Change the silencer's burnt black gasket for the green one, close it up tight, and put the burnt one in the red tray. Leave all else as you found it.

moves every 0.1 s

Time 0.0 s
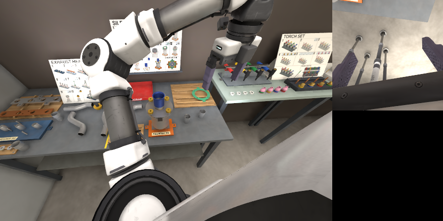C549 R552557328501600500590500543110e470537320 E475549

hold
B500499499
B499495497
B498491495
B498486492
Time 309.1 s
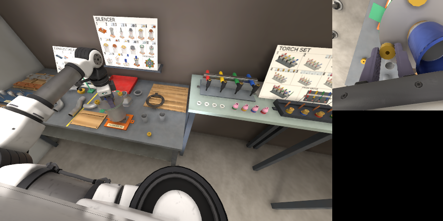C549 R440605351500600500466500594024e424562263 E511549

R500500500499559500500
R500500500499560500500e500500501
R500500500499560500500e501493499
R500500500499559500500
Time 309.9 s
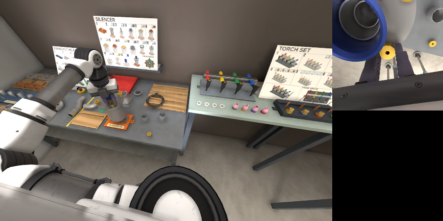C549 R440605351500600500596500530024e423565264 E511549

R500500501500534500510
R500500501500519500500
hold
R500500501500501500500
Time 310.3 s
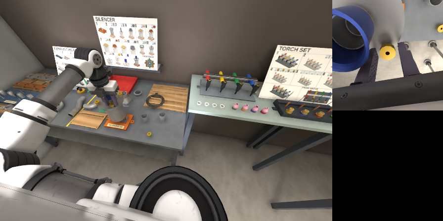C549 R440605351500600500600500498034e423567264 E511549

R500499500500498500500
R501495499500488500500
R502491497500475500500e502485496
R502491496500459500500e504472491
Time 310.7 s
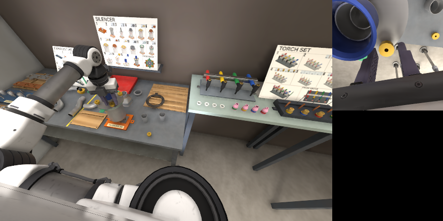C549 R440603350500600500597500523034e423564263 E511549

R502494496500447500500e505472492
R501498498500442500500e504480494
R501500500500441500500
R500500500500441500500e502492498
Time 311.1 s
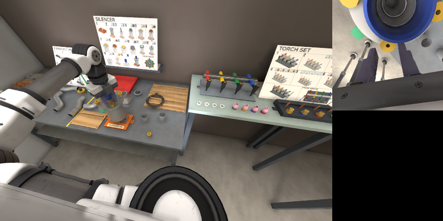C549 R441602350500600500548500588034e425554261 E511549

R500500499500440500500
R500500500500440500500
R500500500500441501500
R500500500500441501500
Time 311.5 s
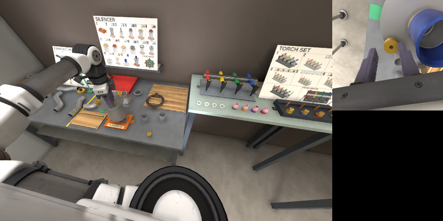C549 R441602349500600500464500593034e427550260 E511549

R500500500501440500500e502494498
R500500500501440500500e498505499
R500500500500441500500e498505500
R500500500500441500500e500501501
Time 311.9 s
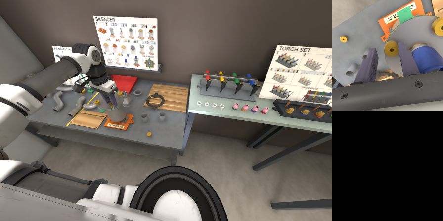C549 R441602350500600500405500532034e427549260 E511549

R500500500500441500500e499502500
R500500500500440500500
R499500500500440501500e500500500
R498502501500441501500e500502501
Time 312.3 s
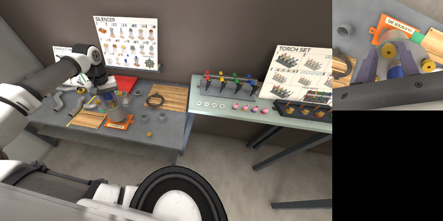C549 R440602350500600500414500448034e427548260 E511549

R498504503500443500500
R498507504500452500500e500501503
R499509503501465500465e496511503
R499507502500482500500e496511502
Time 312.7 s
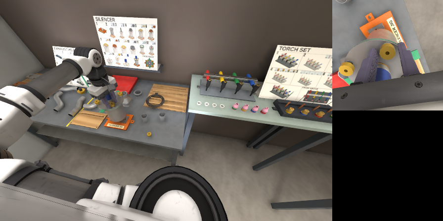C549 R440605351500600500460500408034e427550261 E511549

R499502501500494500500
hold
hold
hold
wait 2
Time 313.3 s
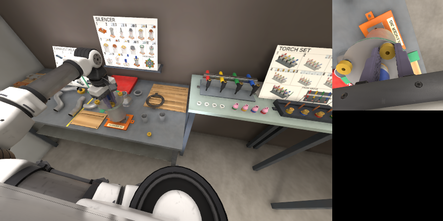C549 R439605351500600500462500407024e426551262 E511549

R501500500500512500500
R500500500500526500500
R500500500500542500500
R500500500500553500500
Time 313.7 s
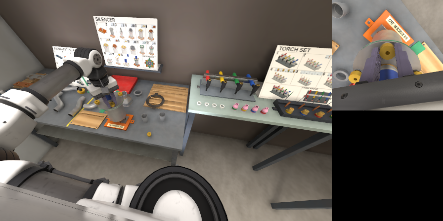C549 R439605351500600500426500433024e425554262 E511549

R501500500500558500500
R501500500500559500500
R500500500500559500500
R500500500500560500500
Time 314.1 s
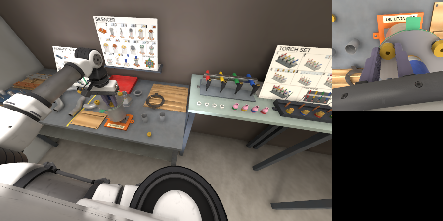C549 R440605351500600500401500513024e424559262 E511549

R500500500500560500500
R500500500500559500500
R500500500499559500500
R500500500499560500500e501497501
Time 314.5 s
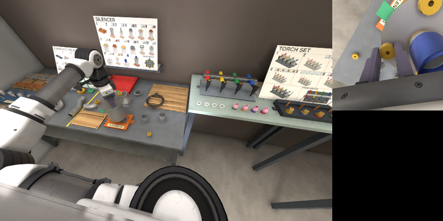C549 R440605351500600500446500584024e423563263 E511549

R500500500500560500500
R500500500500559500500
R500500500499559500500e499506501
R500500500499559500500e501494499
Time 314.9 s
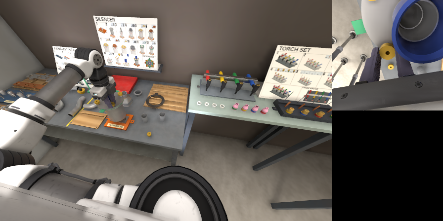C549 R440605351500600500530500596024e423564263 E511549

R500500500499560500500
R500500500499560500500
R500500500499560500500
R500500501500557500500
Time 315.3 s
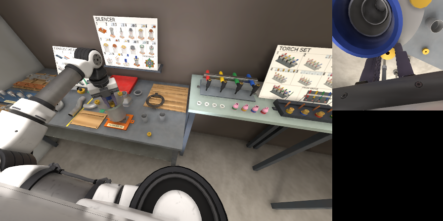C549 R440605351500600500587500548024e423565263 E511549

R500500501500547500500
R500500501500535500511
R500500501500519500500
hold
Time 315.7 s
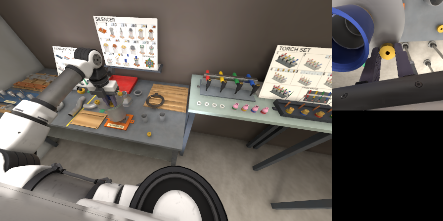C549 R440605351500600500600500498026e423567264 E511549

R500500501500501500500
hold
hold
R501499499500498500500
R501495499500488500500
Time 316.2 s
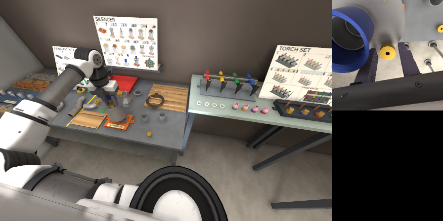C549 R440605351500600500600500498035e423567264 E511549

R501491498500475500500
R502491496500459500500e504473493
R503494496500447500500e505468489
R501497497500441500500e505474493
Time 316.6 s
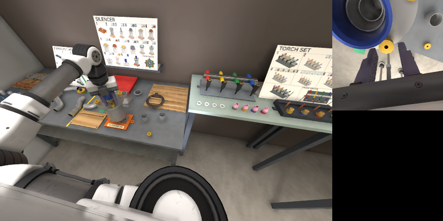C549 R440602350500600500586500550035e424558262 E511549

R500500499500441500500
R500500500500441500500e502492498
R500500500500440500500
R500500500500440500500
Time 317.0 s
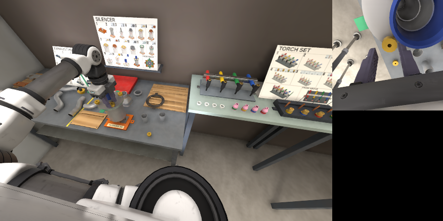C549 R441602349500600500528500596035e426553261 E511549

R500500500500441500500
R500500500500441500500
R500500500501440501500e503492498
R500500500500440501500e499503499
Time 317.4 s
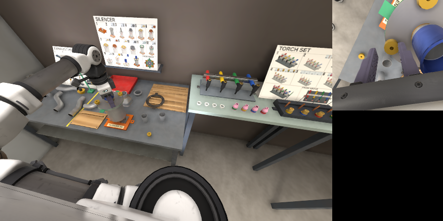C549 R441602349500600500436500576035e427548260 E511549

R500500500500441500500e498505499
R500500500500441500500e499502500
R500500500500441500500e499502499
R500500500501441500500
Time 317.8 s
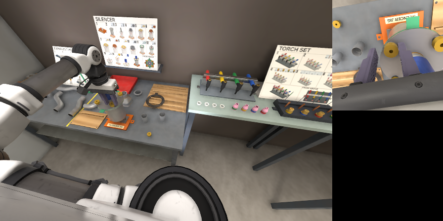C549 R441602349500600500400500501035e427549260 E511549

R499501500500440501500e500500500
R499502501500440501500e500501502
R499504504500443500500
R497507504500453500500e499504503
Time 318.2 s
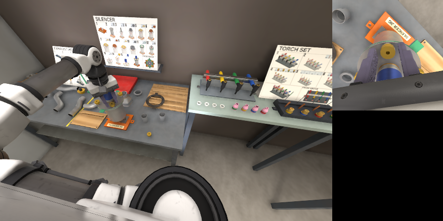C549 R440603350500600500434500425035e427548261 E511549

R498509503500465500465e496512503
R499507502500481500500e497510501
hold
hold
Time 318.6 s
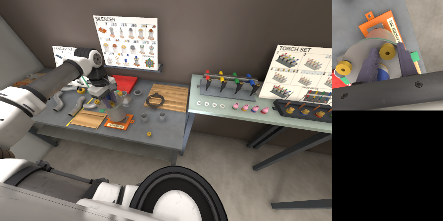C549 R440605351500600500462500407025e426551262 E511549

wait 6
R501499499
hold
hold
R501499499500512500500
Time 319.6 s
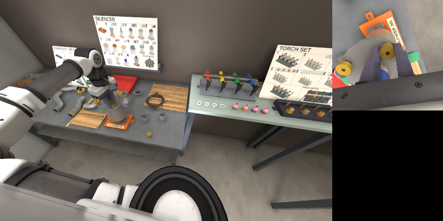C549 R440605351500600500460500408024e426551261 E511549

R501499500500527500500
R501499500500543500500
R501499500500554500500
R501499499500560500500
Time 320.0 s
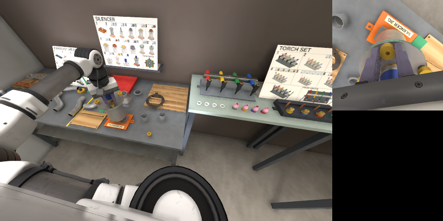C549 R440605351499600500413500451024e425555262 E511549

R501499499500562499500
R501499499499562499500
R501499500499562500500
R500499500500561500500
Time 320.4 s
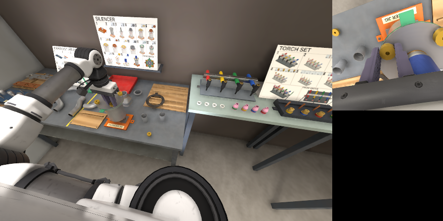C549 R440605351500600500407500537024e424560263 E511549

R500499500500561500500
R500499500500562500500e499505501
R500499500500561500500e501495501
R500499500499561500500
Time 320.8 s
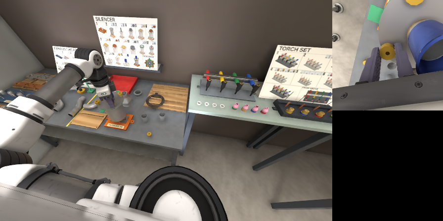C549 R440606351500600500461500592024e424562263 E511549

R500499500499561500500
R500499500500561500500e500502502
R500499500500559499500e501494499
R500499500499549500500
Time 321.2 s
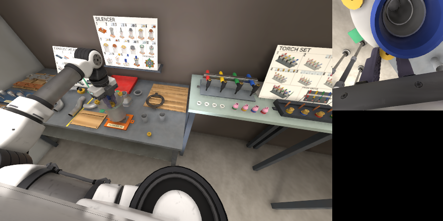C549 R440605351500600500546500589024e424562263 E511549

R500499500500535500500
R500499500500520500500
hold
hold
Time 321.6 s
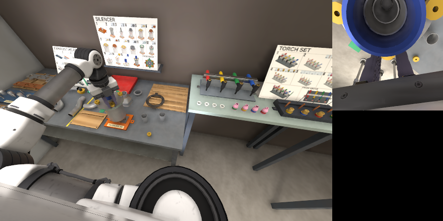C549 R440605351500600500572500570024e423563263 E511549

hold
R501499500500516500500
R501499500500530500500
R500499500500536500500
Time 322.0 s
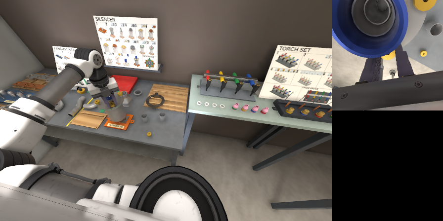C549 R440605351500600500587500548024e423564263 E511549

R500499501500537500500
R500499501500538500500
R501499500500535500510
R501500500500522500500
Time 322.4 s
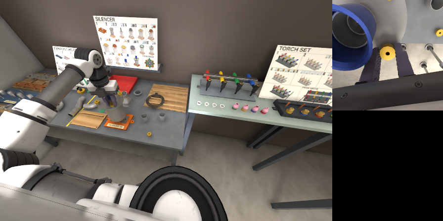C549 R440605351500600500600500501024e423566264 E511549

hold
R500500500
hold
hold
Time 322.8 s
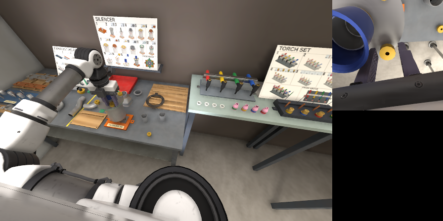C549 R440605351500600500600500498035e423566264 E511549

R500498500
R500486500
R501473500500498500500e504478499
R504467498500491500500e507465498
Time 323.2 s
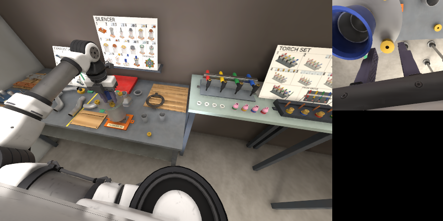C549 R440600351500600500600500498035e424562264 E511549

R508470496499482500505e508467498
R515486494500469500500
R521504493500458500500
R525516491500449500500
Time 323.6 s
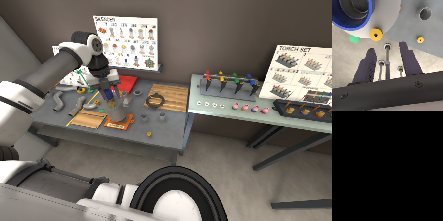C549 R446593349500600500592500539040e426552262 E511549

R527521490500444500500
R528523489500442500500e504485492
R527523489500442500500
R527522489500444500500
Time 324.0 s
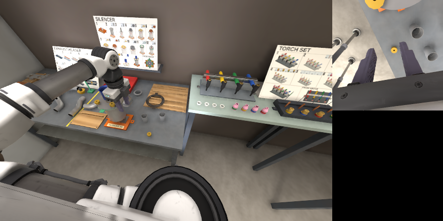C549 R459604344499600500523501597040e428547259 E511549

R526521490501446500500e500501500
R526520491501447499500e499504501
R526520491501447499500e499504503
R526521491500446500500e499504506
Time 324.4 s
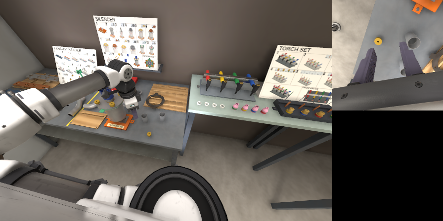C549 R470613340500600500448500586040e428546260 E511549

R527523490500444500500e501499508
R526526490500445500500e499506509
R524531491500449500500e494522512
R519540493500461499500e491533512
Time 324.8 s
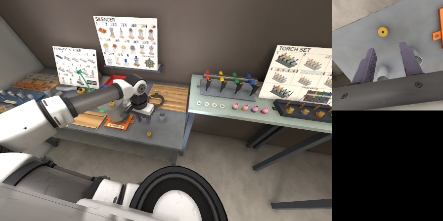C549 R480625336500600500404500527040e427550264 E511549

R511547496500476500500e493530512
R505545498500489500500
R502535499
R501521500
